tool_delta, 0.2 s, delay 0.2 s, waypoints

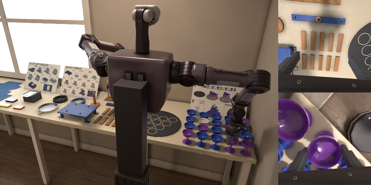R 574 802 1054, 0 100 0, -86 0 -51, 71. L -166 612 1560, 0 100 0, 94 0 -33, 110. Base. Camera 877, 0 41 91, 100 1 0

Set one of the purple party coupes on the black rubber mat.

R500499475501499500492 L500501500500500500500 B501500500
